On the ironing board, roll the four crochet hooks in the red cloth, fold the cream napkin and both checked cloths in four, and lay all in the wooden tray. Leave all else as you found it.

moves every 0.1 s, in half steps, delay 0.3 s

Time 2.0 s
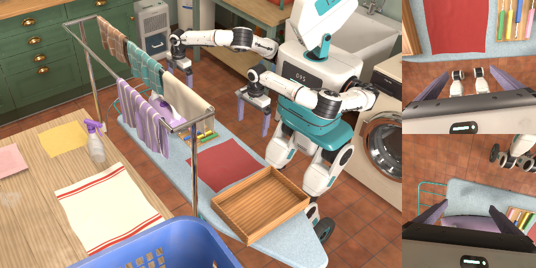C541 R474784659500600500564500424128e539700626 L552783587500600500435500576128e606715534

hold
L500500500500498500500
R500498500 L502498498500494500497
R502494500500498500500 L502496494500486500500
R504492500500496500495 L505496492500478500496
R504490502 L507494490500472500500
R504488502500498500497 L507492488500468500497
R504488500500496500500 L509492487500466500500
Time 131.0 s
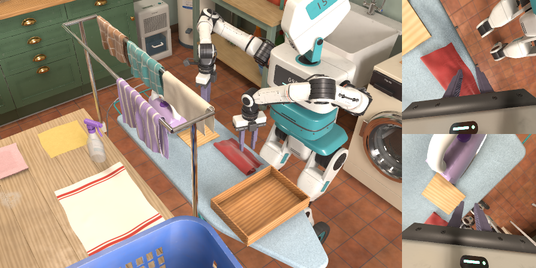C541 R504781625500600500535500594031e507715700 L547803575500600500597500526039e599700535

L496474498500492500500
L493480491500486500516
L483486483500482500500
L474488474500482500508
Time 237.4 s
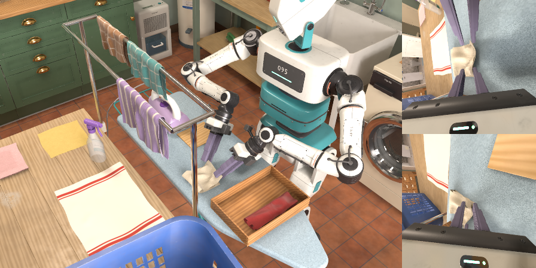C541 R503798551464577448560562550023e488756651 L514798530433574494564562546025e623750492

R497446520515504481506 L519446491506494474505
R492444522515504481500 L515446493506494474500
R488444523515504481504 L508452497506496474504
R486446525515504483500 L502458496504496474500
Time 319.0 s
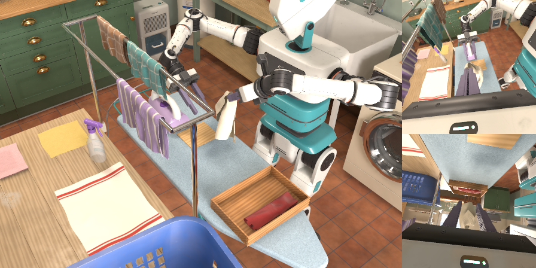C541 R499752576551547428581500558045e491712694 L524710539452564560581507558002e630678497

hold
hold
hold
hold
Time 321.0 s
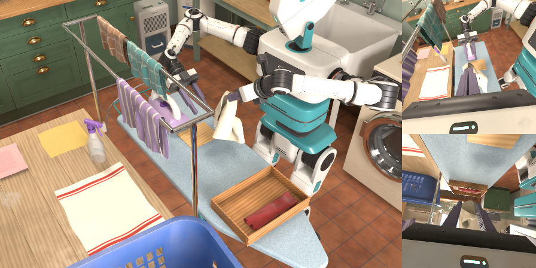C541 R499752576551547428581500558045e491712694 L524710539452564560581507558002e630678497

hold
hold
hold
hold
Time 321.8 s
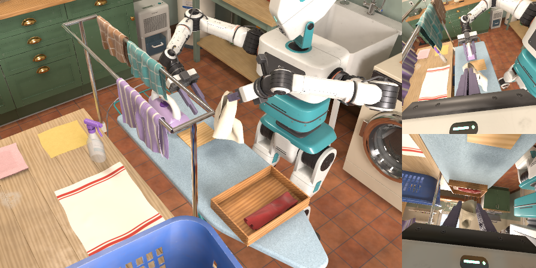C541 R499752576551547428581500558045e491712694 L524710539452564560581507558002e630678497

hold
hold
hold
hold
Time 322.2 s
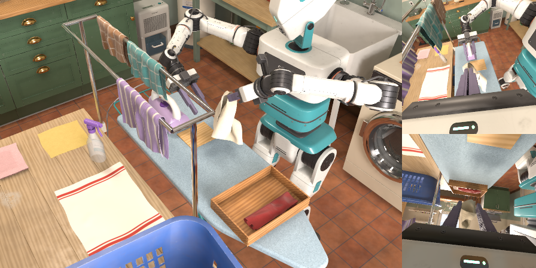C541 R499752576551547428581500558045e491712694 L524710539452564560581507558002e630678497

hold
hold
hold
hold
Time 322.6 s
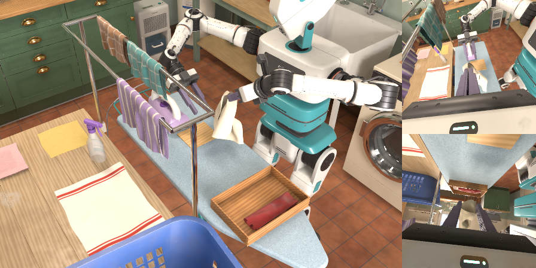C541 R499752576551547428581500558045e491712694 L524710539452564560581507558002e630678497

hold
hold
hold
hold
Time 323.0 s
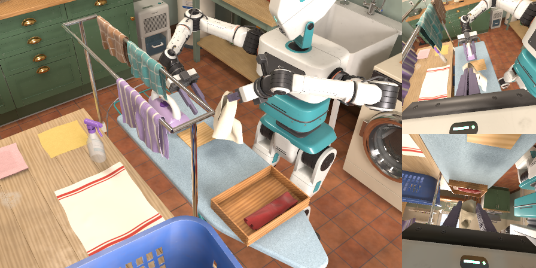C541 R499752576551547428581500558045e491712694 L524710539452564560581507558002e630678497

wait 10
R500500502498498500500 L502500502500504500500
R502500502498496500500 L504500504500508500500
R504500502498496498500 L507500509498512498500
R506498502498494498500 L509498511498518498500
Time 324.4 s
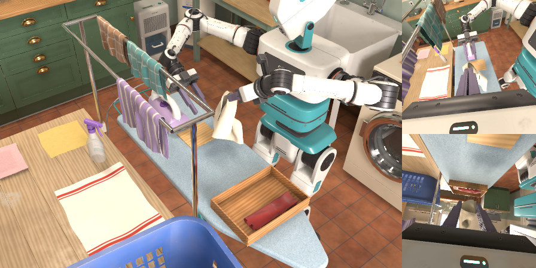C541 R499752576551547428581500558045e491712694 L524710539452564560581507558002e630678497

R508498505498490498500 L511498515498522498500
R510498505496490496500 L513498517498524498500
R510496503496490496500 L515498517498526498500
R510496505496490496500 L515498517498528498500
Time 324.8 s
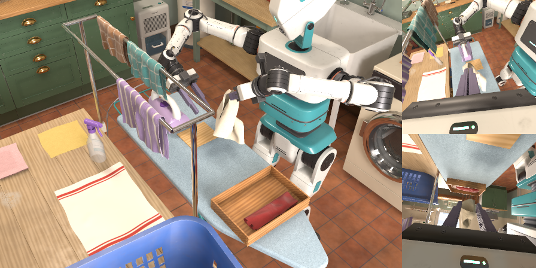C541 R500752576555545430579500562045e490713694 L525710541460565564588507548002e627679497

R508496505496490496500 L515498517498528498500
R510498505496490496500 L515498517498526500500
R510498505496490498500 L515498515498526498500
R510496505496490498497 L515498515498526498500
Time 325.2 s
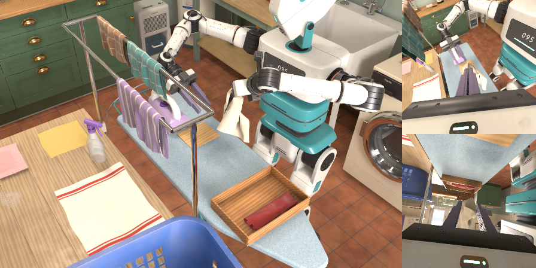C541 R503751577562541433574499568045e489713691 L529709545475567570596506529002e620679498

R510498507498490496500 L513500515498526498500
R508498505498490496500 L515498515498528498500
R508498505496490496500 L515498515496528498500
R510496507496490496500 L515498515496526498500
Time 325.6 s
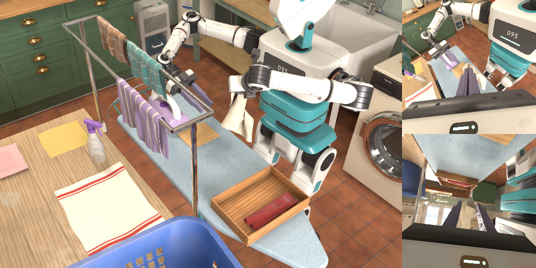C541 R505751578568538437568499573045e488714689 L532709548490568572599505509002e613680499

R510496507496490498500 L515498515498526498500e471494520
R510498505496490498500 L515498513498526498500
R510498505496488496500 L513498513498526500500
R508496505496490496500 L513498513498526500500
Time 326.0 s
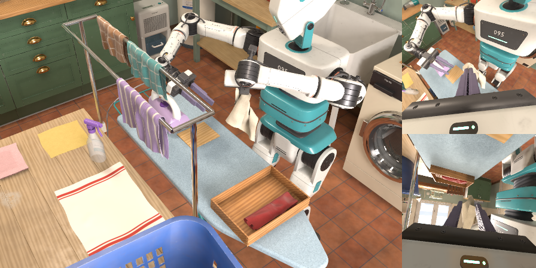C541 R506750580574534442562499578042e487714687 L535708552506570571599503488002e605680503

R508498505496490496500 L515498511498526498500
R510498507498490496500 L515498511496526498500
R508496505498492498500 L511498511496524498500
R506498504496492498500 L509498511498520498500
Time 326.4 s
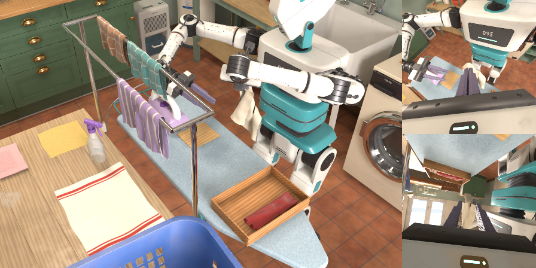C541 R508749581579531447556500583042e485715684 L538708554520571567595502469002e598679507

R504500502498494498500 L507500509500514498500e488486523
R504500502500496498500e498494494 L506500504500508500500e498472524
Le501480516
hold
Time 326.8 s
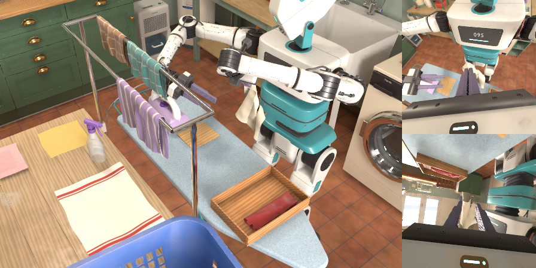C541 R510749582583528452550501587042e484715682 L541707557533572562588500453002e592679512

hold
hold
L500500500
hold
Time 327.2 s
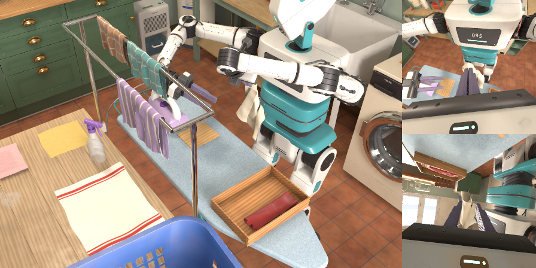C541 R510749582584527453549500587042e484714681 L541707557534572561587500451002e592676515

hold
hold
hold
hold
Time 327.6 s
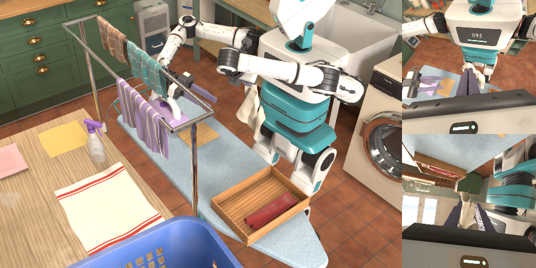C541 R510749582584527453549500587042e484714681 L541707557534572561587500451002e592676515

hold
hold
R496498504500502502500 L498502502500498500500
R489494509502502504500 L498504504498494500500
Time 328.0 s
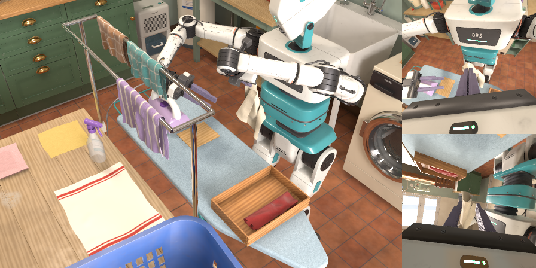C541 R510749582584527453549500587042e484714681 L541707557534572561587500451002e592676515

R481490517503504508500 L493510508498486500500
R472490522505508512500 L489516511500480500500
R468488528507510517500 L487522517500474500500
R464486532507510519500 L484526521498470500500e535486484
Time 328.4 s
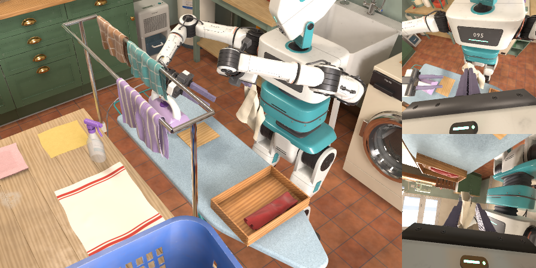C541 R509748584583530452550500587042e485714682 L541708558532572561589500454002e592675515

R462486531509510519500 L482530521498468502500
R462488527509512519500 L480532521498468502500
R464488524507512519500 L480534521498470500500
R466488522509510519500 L478534525498470500500
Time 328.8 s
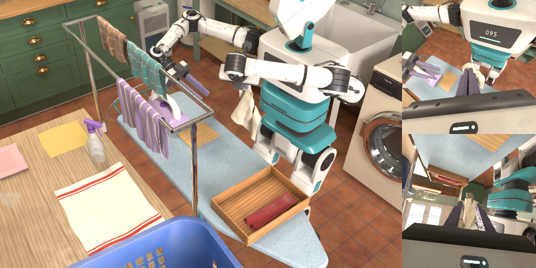C541 R501745590574542448556503583042e488712689 L538714562519573566596499473002e598674511

R464490522511510519500 L478538527496470500500
R465492518511512519500 L476540528498470498500
R465492516511514519500 L472546534498470496500
R463492515513514521500 L469550538498470494500
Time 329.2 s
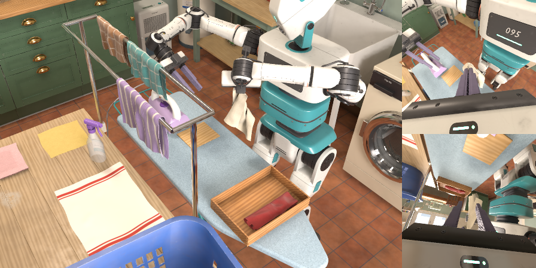C541 R493743595562556445563506578042e491710695 L533721567503574567600499497002e604672508

R463492515515514521500 L467554540498470494500
R465492512515514519500 L469556538498470494500
R470494506513514519500 L476556530498470494500
R476498504513514519500 L481554519498470496500
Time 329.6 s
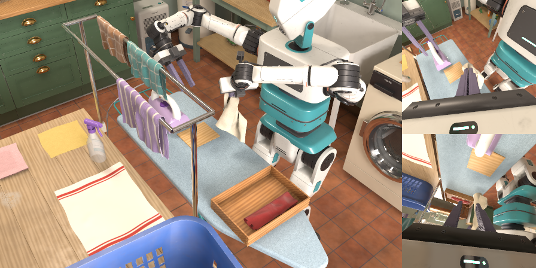C541 R485741599546569445569510571042e493709698 L527732575491575565598495520002e605671510

R484502501513512517500 L488554505500476496500
R490504497511508515500 L492552493502484496500
R495504492511508513500 L493554479502488494500
R501504488511508511500 L492556469502488494500
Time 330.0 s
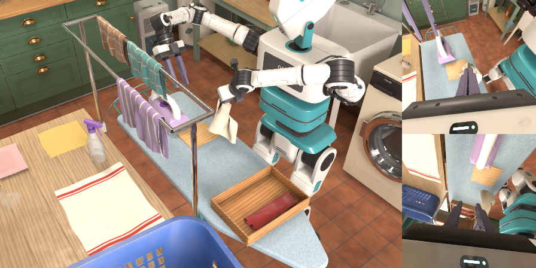C541 R479740600530580448575514564042e494707698 L521744581480576561591491541002e602669513

R503506486511508511500e497478488 L491556459502490496500
R505506486511508511500 L491554453502490496500
R507506486511508511500 L489552451502488496500
R507506486511506511500 L487550451502490496500
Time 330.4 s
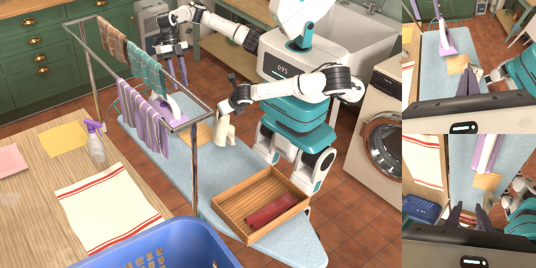C541 R478741599520586453578515561042e493705696 L520755577477576561587487548002e599674511

R507506486509506511500 L487546451500492496500
R509504487507504509500 L489542451500494496500
R511504487508502507500 L489538451
R513504485508502505500 L488538449500498498500e497544480
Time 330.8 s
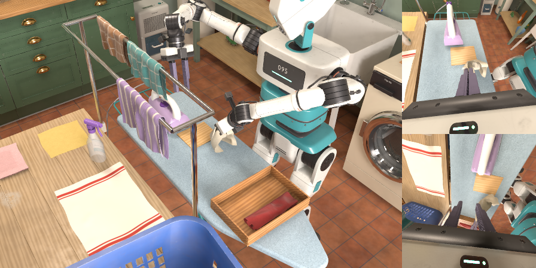C541 R479742595508592461580517558042e492700692 L517768565475575561582483555002e598681505

R515506485508502505500 L488536447
R515506483506502504500 L488534445502500498500e499550480
R515506483506500504500 L486532445e497556480
R513506483506500504500 L486532443e493546487
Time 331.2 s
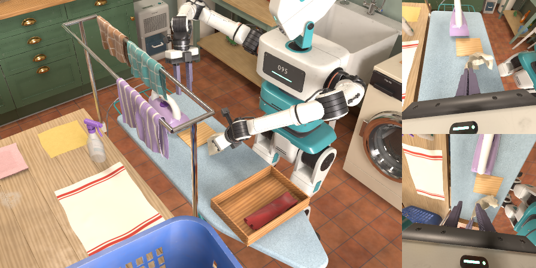C541 R482743592503594467580518557042e491696688 L515777553475576561580481557002e597690501

R513506483506502504500 L488530441e492534493
R513506485506502504500 L488526443
R513506485506502504500 L488524441
R513506485506500502500 L488524441498498502500
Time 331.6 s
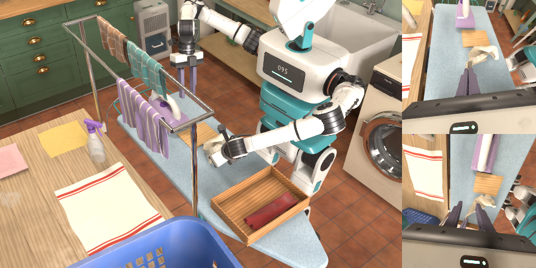C541 R485744588499596471580518557042e490693683 L512784541476575561580480556002e596701497

R513506485504500502500 L488522439496500504500
R513506485504502502500 L488520439496500506500
R513506487504502502500 L490518443496500506500
R511506487504500502500 L491514451
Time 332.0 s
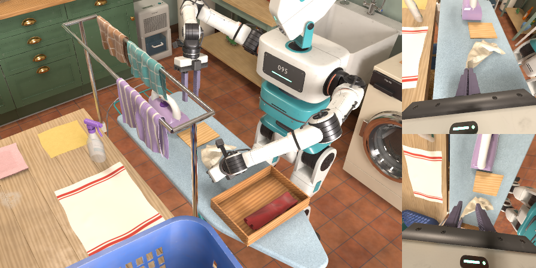C541 R488746585496597475580518557042e489689677 L510790527475575561580481557002e595708497

R507504490 L494508466498498502500
R502502494e504490494 L495506480
R500500498500500500500e504492498
hold
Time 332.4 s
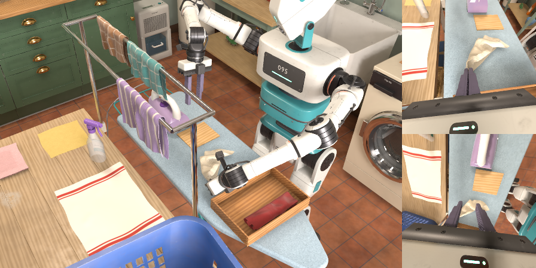C541 R491747582494597478580517557042e489687672 L508793516473576559581485557002e593714497

hold
hold
R506506498
R512512495502500500500
R523522492504500500500
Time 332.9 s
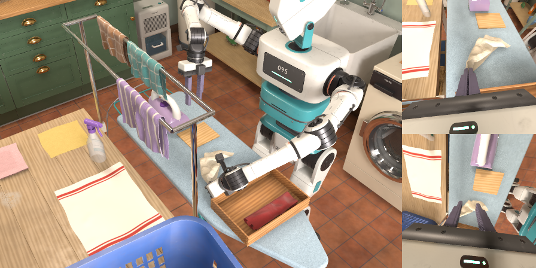C541 R491747582494597478580518557042e489685671 L507794514472576559581485557002e593716497

R531534486504500498497 L500500498
R537542483506500498500
R541548481506502496500 L500500500
R543550481506502496500
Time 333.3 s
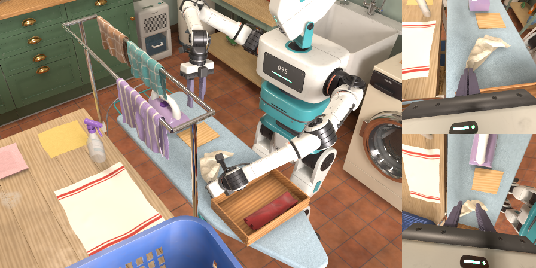C541 R494750581494598480580517558042e489685669 L507794514472576559581485557002e593715497

R541550483506500498500
R541552483504500498500
R541554483504500496500
R537554485506500496500
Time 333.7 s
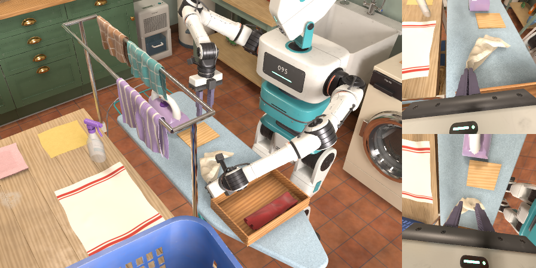C541 R502760577496599485581512557039e488685659 L507794514472576559581485557002e593716497

R537554485506500496500e506498444
R537554485506500498500e529464436
R537554487506500498500e547442427
R537554487506500498500e558446420
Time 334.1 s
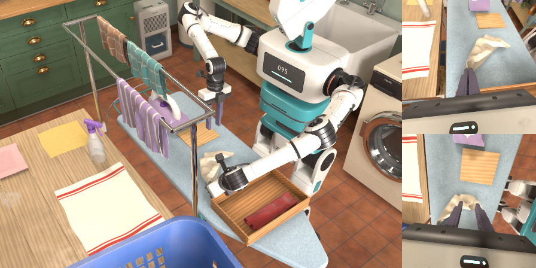C541 R510771573497599489581509558039e487686648 L507794514472576559581485557002e593715497

R537556487506500498500e558464416
R531558488506502498500e548486423
R525558492506502498500e537502432
R514556497504500498500e528510446
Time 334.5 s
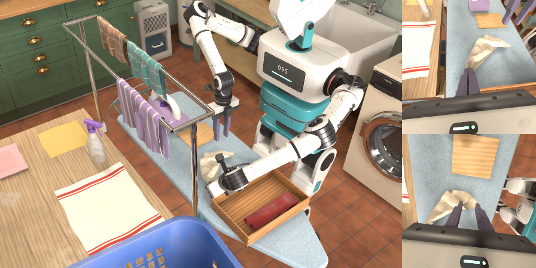C541 R520785570499600495581504558039e496677631 L507794514472576559581485557002e593715497

R504550500e521510459
R500534502e514508475
R500520502e509506485
R500510500
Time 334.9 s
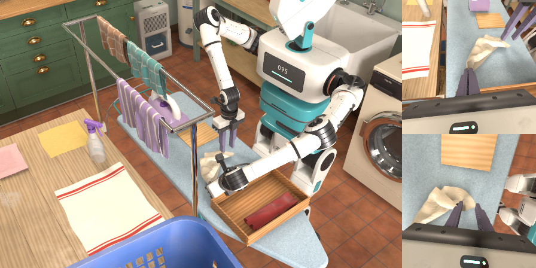C541 R525798568500600500582500558039e505676616 L507794514472576559581485557002e593715497

hold
hold
R502500500500500500497
R502500500500500500490
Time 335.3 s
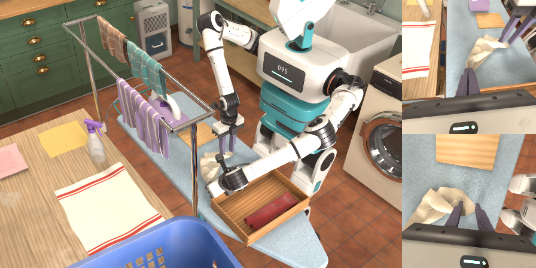C541 R525803568500600500582500558039e507677612 L507794514472576559581485557002e593715497

R500502500500500500490
R500504500500500500508
R500506500
R500508500
R500508500
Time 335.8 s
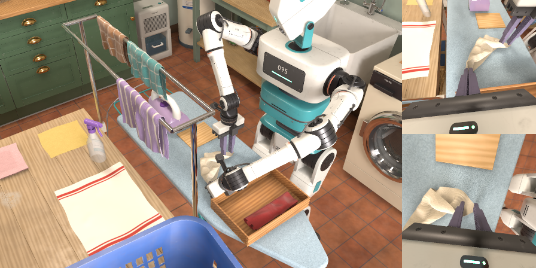C541 R525804568500600500582500558029e507677612 L507794514472576559581485557002e593715497

R498506500
R498508500
hold
hold
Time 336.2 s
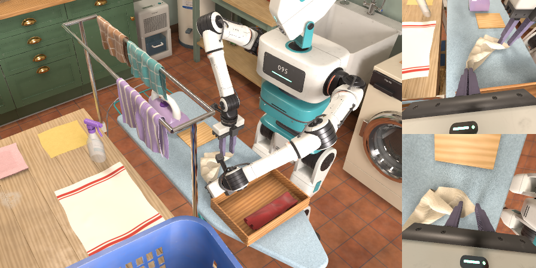C541 R525805568500600500582500558038e508678611 L507794514472576559581486557002e593715497

R500506500
hold
R498506500500500500493
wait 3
R500506502502498500495
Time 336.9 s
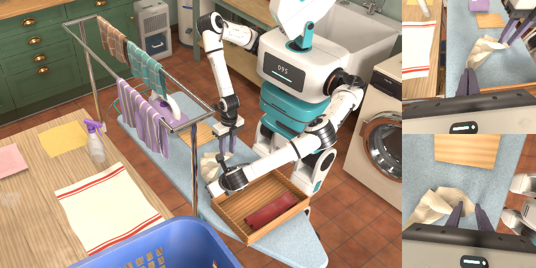C541 R525805568500600500582500558038e507678611 L508794514472576559581485557002e593716497

hold
R500506502500500500493
hold
R502508502500500500497
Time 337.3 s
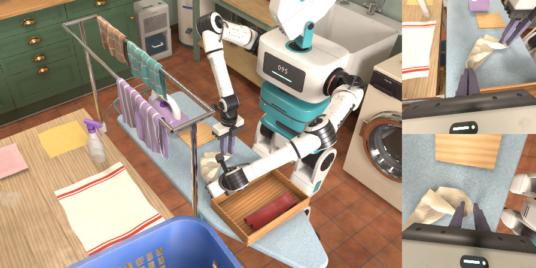C541 R525805568500600500581500558027e507678611 L508794514472576559581485557002e593715497

hold
R500506502502500500493
hold
R500506502500502500497
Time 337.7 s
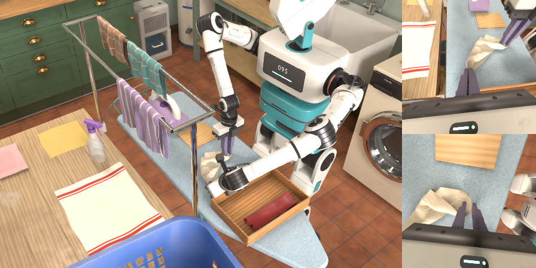C541 R525805568500600499581500558018e507678611 L507794514472576559581486557002e593715497

hold
R500508502500500500497
hold
R500506502
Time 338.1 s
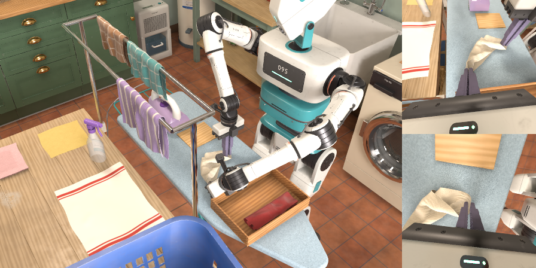C541 R525805568500600500582500558007e508678611 L508794514472576559581485557002e593715497

hold
hold
hold
hold
hold
hold
R500508502
hold
R500506502
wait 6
R500508502
hold
R500506502
hold
hold
hold
hold
hold
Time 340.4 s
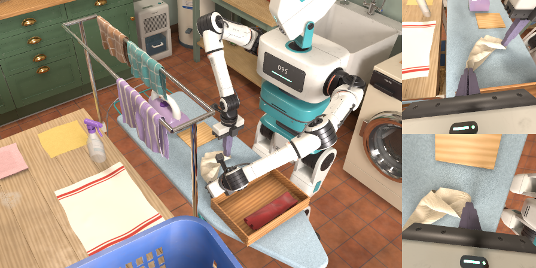C541 R525805568500600499582501558000e508678611 L508794514472576559581486557002e593715497

R500508502
hold
R500506502
hold
hold
hold
hold
hold
R500508502
hold
R500506502
hold
hold
hold
hold
hold
R500508502
hold
R500506502
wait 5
R500508502
hold
hold
R500506504502498500500
R500506506502496500500
R499506508500490500500
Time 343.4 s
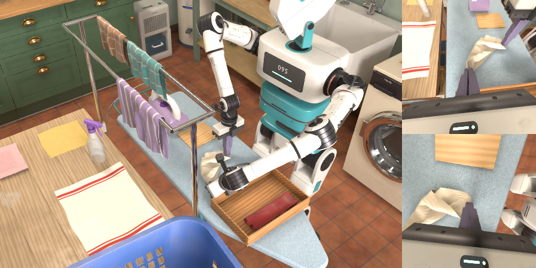C541 R525805568500600499582501558000e508678611 L508794514472576559581486557002e593715497

R497506514500484500500
R497506520502478500500
R494506524502474500500
R494506526502472500500
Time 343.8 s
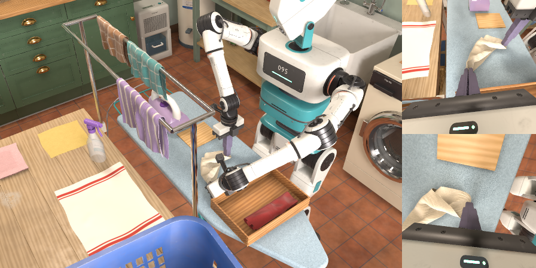C541 R525805568500600499578501562000e507678611 L508794514472576559581485557002e593715497

R492506526504472500500
R490506525504472500500
R490508525502470500500
R490508525502472500500
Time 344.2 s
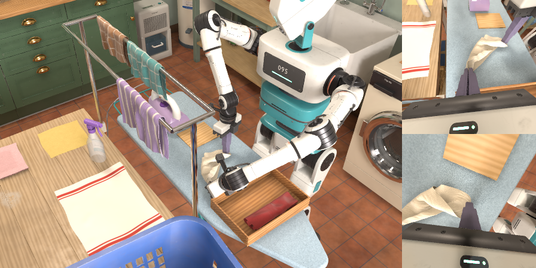C541 R524805572500600499564501577000e505678614 L508794514472576559581485557002e593715497

R488506525502472500500
R486506525504472500500
R486506525504472500500
R486506525502470500500
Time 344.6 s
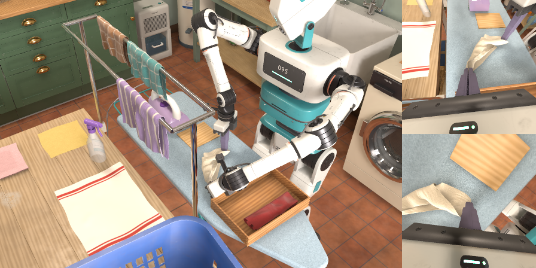C541 R523805576500600499546501589000e502678618 L508794514472576559581485557002e593715497

R486508527502470500500
R486506527502474500500
R486506525502476500500
R489506519502482500500
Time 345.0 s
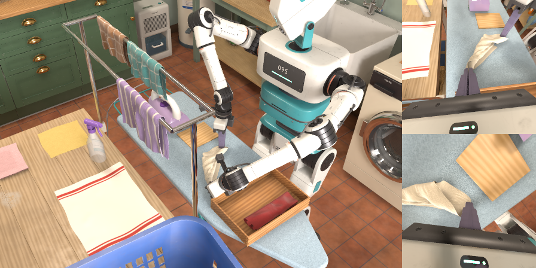C541 R520805580500600499526501597000e499679622 L508794514472576559581485557002e593715497

R491508515504488500500
R493508512504492502500
hold
R497508508502500500500
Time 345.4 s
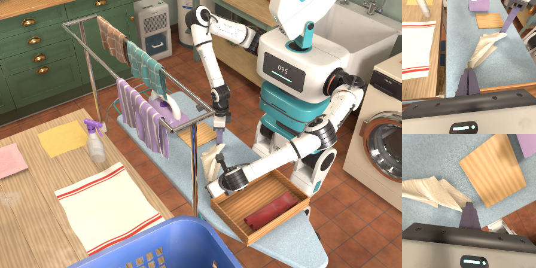C541 R518805583501600499511501599000e496679627 L508794514472576559581485557002e593715497

hold
hold
hold
R497500510 L500496500
